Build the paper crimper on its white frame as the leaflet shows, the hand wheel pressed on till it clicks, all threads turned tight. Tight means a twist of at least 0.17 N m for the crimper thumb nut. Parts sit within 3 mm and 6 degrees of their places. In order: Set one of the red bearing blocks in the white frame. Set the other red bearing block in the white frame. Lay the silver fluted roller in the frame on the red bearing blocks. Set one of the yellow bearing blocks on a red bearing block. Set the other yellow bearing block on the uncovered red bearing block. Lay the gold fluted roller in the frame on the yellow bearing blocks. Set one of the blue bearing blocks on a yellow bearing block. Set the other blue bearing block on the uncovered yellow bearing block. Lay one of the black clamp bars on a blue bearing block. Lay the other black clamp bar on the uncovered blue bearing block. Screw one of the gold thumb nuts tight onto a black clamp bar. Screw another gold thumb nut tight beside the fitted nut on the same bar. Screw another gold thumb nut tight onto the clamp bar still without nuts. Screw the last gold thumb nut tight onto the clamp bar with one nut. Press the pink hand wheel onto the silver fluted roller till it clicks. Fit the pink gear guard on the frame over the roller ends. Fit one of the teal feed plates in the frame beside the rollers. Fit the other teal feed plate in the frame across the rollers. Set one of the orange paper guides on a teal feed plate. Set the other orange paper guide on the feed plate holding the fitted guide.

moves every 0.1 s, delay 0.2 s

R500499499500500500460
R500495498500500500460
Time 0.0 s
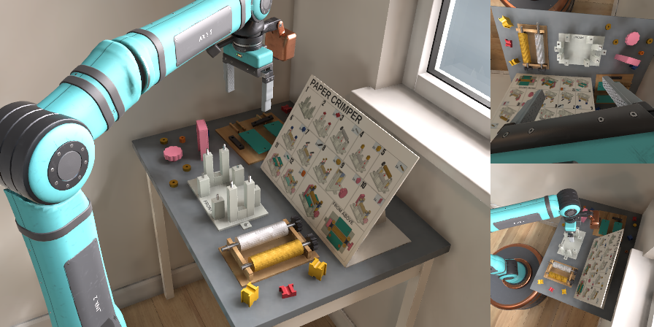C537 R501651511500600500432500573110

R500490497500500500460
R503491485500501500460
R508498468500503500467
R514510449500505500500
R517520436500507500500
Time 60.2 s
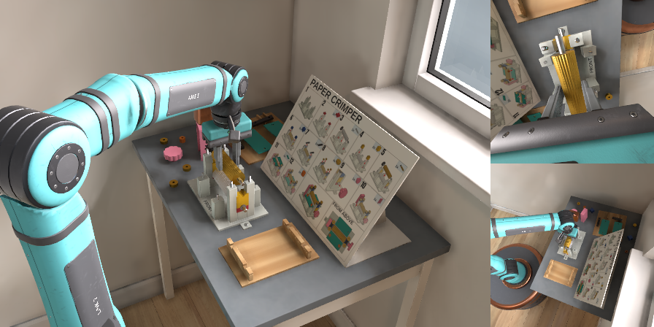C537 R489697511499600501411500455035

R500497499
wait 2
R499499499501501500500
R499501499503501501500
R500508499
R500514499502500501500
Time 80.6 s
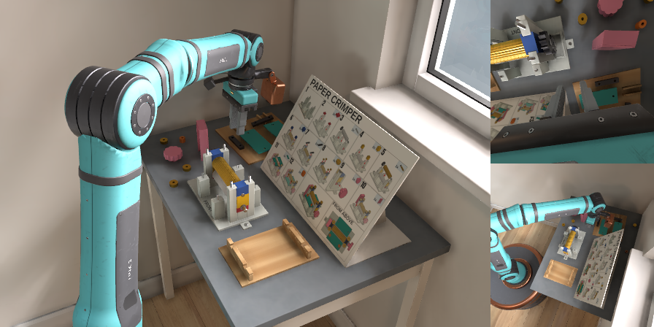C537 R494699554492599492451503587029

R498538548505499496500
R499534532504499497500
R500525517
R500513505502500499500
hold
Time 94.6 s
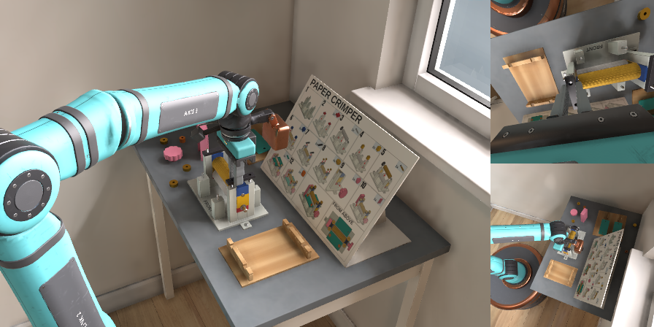C537 R495697493500600500456500590015

hold
R500500499
hold
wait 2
R499499499501501500522
hold
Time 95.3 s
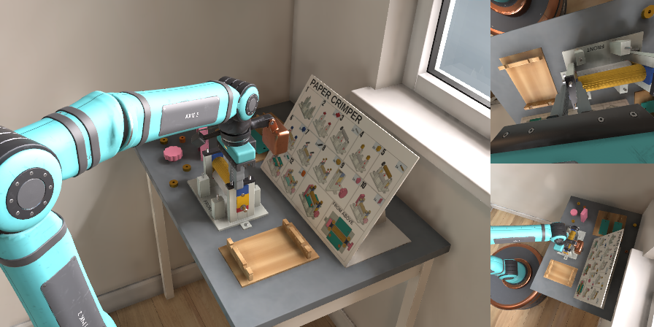C537 R495699493500600500456500590015

hold
hold
R500497500
R499490500500499500500
R497482501500496500500
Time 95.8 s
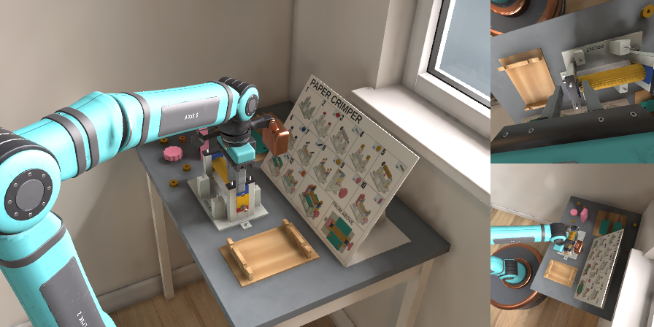C537 R495699493500600500457500590037

R489476507500489500500
R480475515500481500500
R470480523500472500500
R464487528500464500500
R459495532500456500500
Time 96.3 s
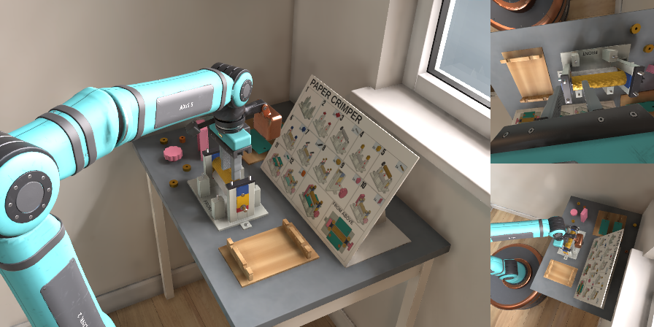C537 R490691497500600500443500582037

R456501534500449501500
R456507534500445501500
R457511533500444501500
R459517532500444501500
R460522531501444501500
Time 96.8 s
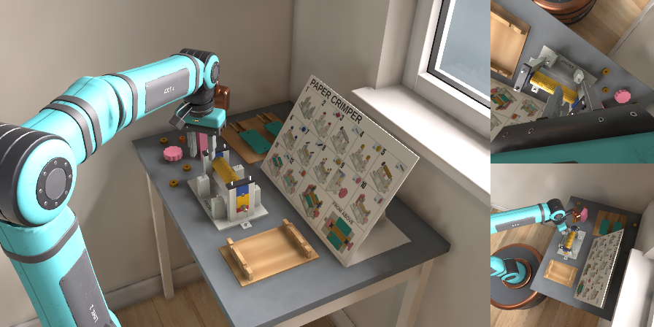C537 R472691511500600499403500523037

R462531529501443501500
R465539527501444501500
R471546522500449501500
R479549516500457501500
R488542508500470501500
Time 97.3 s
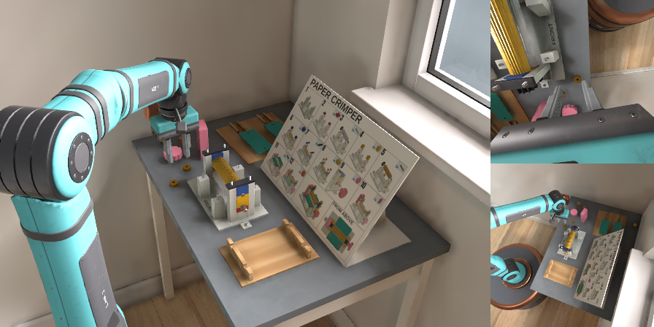C537 R455703525500600500420500440037

R495529503501481500500
R498515499501491500500
hold
R500500499
hold
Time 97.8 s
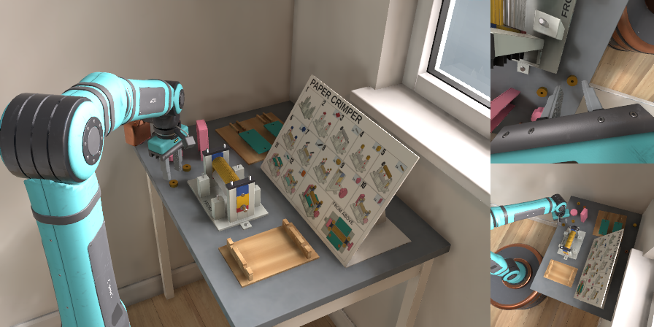C537 R451718528500600500447500415037

hold
R500503499
R500508499
R500516499
R500520499
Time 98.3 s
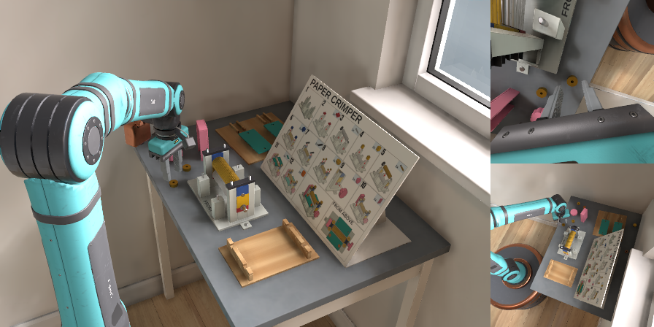C537 R451719528500600500447500415037

R500518499
R500512499
R500506499
hold
hold
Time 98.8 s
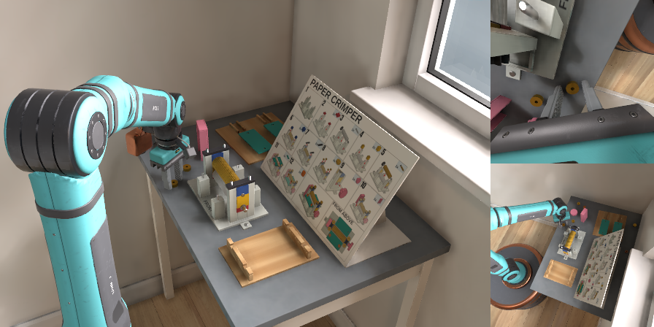C537 R451727528500600500447500415037

hold
R500499499500500500463
hold
hold
hold
R500497499
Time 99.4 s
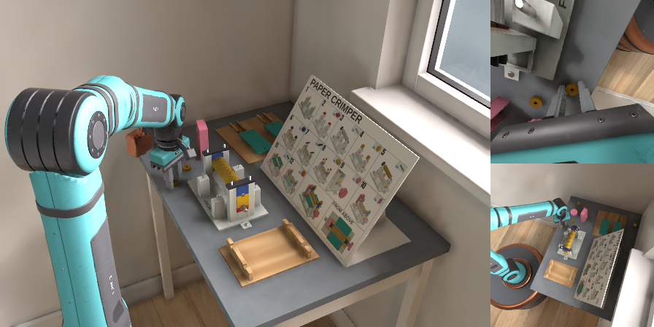C537 R451727528500600500447500415023

R500489499500499500500
R501477499500495500500
R505458499501481500500
R511442499500467500500
R519435500500454500500
R527438501500447500500
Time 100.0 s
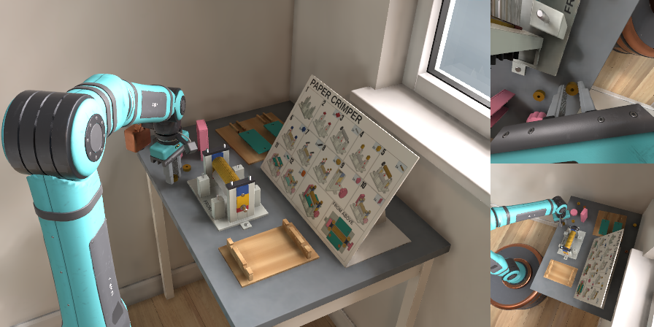C537 R451720528500600500454500411023

R534446502500444500500
R540452502499444500500
R547459502499445499500
R554466503500446499500
R554481503500453499500
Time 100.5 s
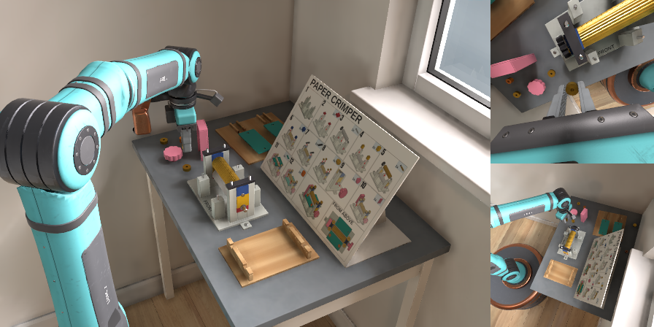C537 R463695529499600500531501405023

R549498503500463499500
R533512502500476499500
R517518500500488499500
R505514499
R500508499500499499500
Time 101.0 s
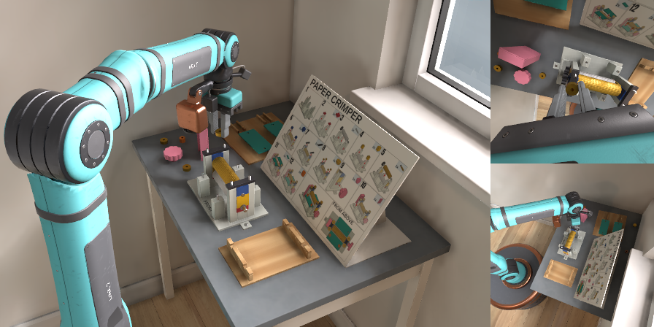C537 R485688531499600500583501445023

hold
hold
hold
R500503498
R500507498
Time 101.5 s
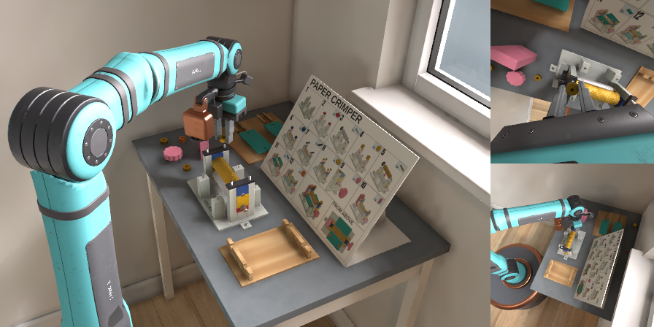C537 R486692531500600500585500448023

R500510498
R500509499500504501500
R500506499500522501500
R500502499500544500500
R500501499500559500500
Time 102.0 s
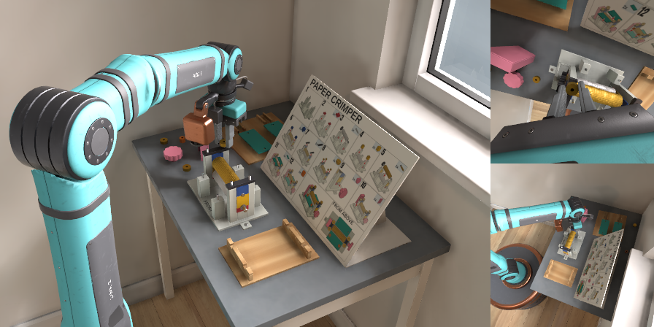C537 R486696531500600500584500445023

R500501499500564500500
R500501499500565500500
R500501499500566500500
R500501499500566500500
R500501498500566500500
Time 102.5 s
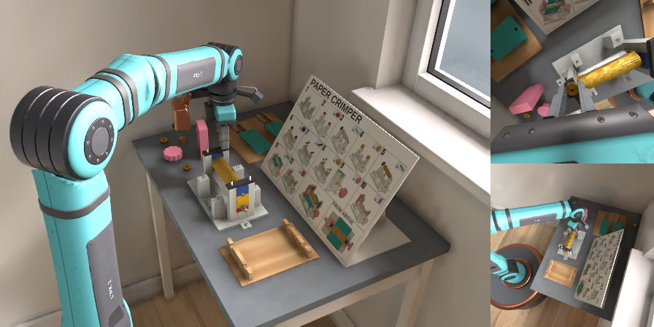C537 R486696531500600500510500400023

R500501498500566500500
R500501498500566500500
R500501498500566500500
R500501498500566500500
R500501498500566500500
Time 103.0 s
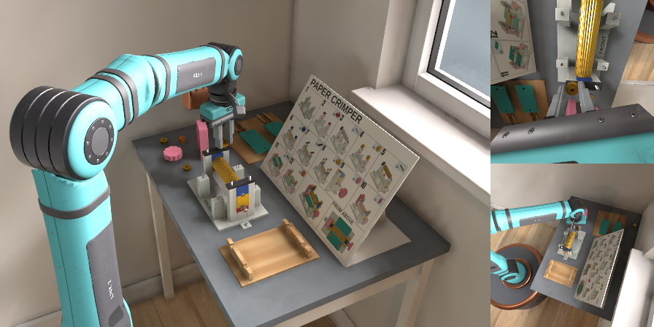C537 R486696531500600500420500440023

R500501498500565500500
R500501498500565500500
R500501498500566500500
R500501498500566500500
R500501498499566500500
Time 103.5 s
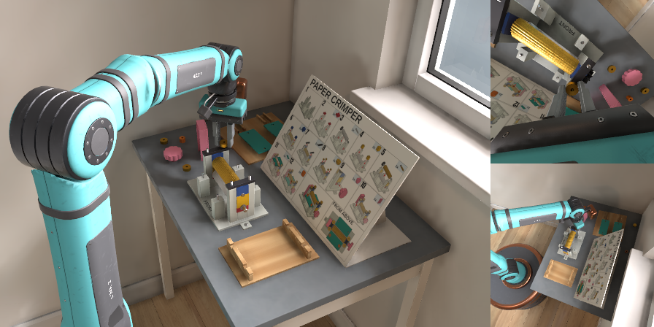C537 R486696531500600500406500535023

R500501498499566500500
R500501498499566500500
R500501498500566500500
R500501498500565500500
R500501498499565500500
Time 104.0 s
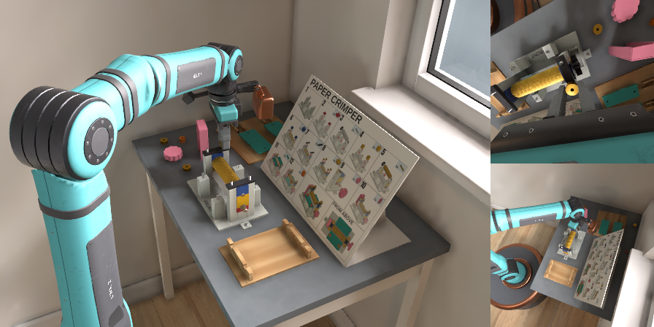C537 R486696531500600500481500598023

R500501498499566500500
R500501498499566500500
R500501498499566500500
R500501498499566500500
R500501498500566500500
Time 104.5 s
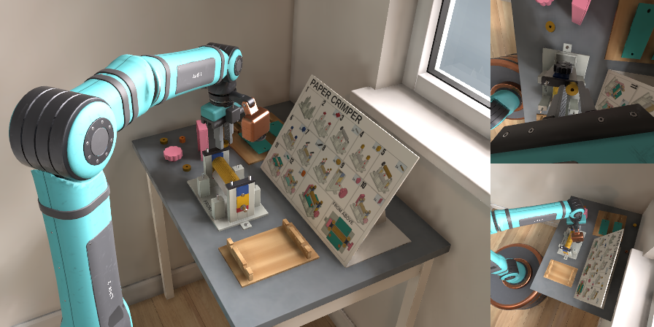C537 R486696531500600500573500568023

R500501498500565501500
R500501498500551501500
R500501498500530501500
hold
hold
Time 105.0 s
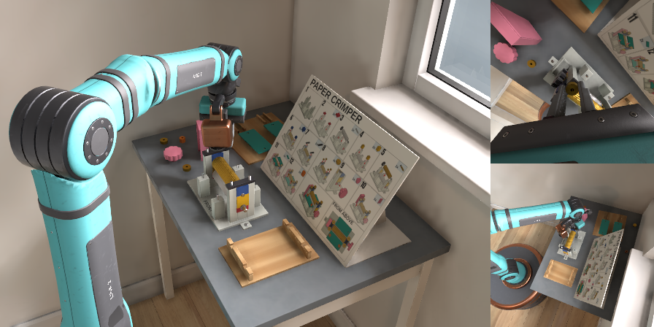C537 R486696531500600500598500481023

hold
R500500498499497500510
R500501498499478500508
R500500499500456500500
R500499499500441500500
